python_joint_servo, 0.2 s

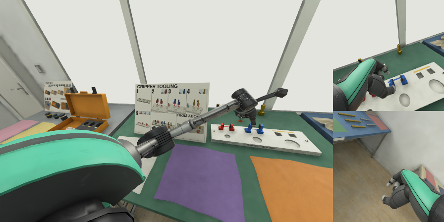R joints 73 147 -76 123 86 -45 37, 221 -626 977, 0 -1 -100, 66 -75 0, 17, tips 15 25 124, 15 69 126, 6 43 74, -10 41 66, -22 39 60. L joints 60 26 -40 87 22 -77 75, 688 143 911, 25 -33 -91, -85 -53 -4, 21, tips 15 -21 125, 15 -72 126, 7 -43 74, -10 -40 66, -21 -39 60. Torso joints 210. Base. Head 49 26. Camera 135 69 1280, 51 68 -53, 74 -66 -12
right.servo_j([1.269, 2.566, -1.321, 2.150, 1.506, -0.788, 0.644])
right.gripper.move(0.017)
right.move_thumb(0.015, 0.025, 0.124)
right.move_index(0.015, 0.069, 0.126)
right.move_middle(0.006, 0.043, 0.074)
right.move_ring(-0.010, 0.041, 0.066)
right.move_little(-0.022, 0.039, 0.060)
left.servo_j([1.055, 0.454, -0.706, 1.513, 0.377, -1.343, 1.300])
left.gripper.move(0.021)
left.move_thumb(0.015, -0.021, 0.125)
left.move_index(0.015, -0.072, 0.126)
left.move_middle(0.007, -0.043, 0.074)
left.move_ring(-0.010, -0.040, 0.066)
left.move_little(-0.021, -0.039, 0.060)
torso.move(0.210)
base.move(0.000, 0.000, 0.000)
head.move(0.849, 0.452)

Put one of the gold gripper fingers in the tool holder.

right.move_little(-0.021, 0.039, 0.060)
left.servo_j([1.112, 0.457, -0.703, 1.567, 0.433, -1.473, 1.228])
left.gripper.move(0.022)
left.move_middle(0.006, -0.044, 0.074)
left.move_ring(-0.010, -0.040, 0.065)
head.move(0.846, 0.452)
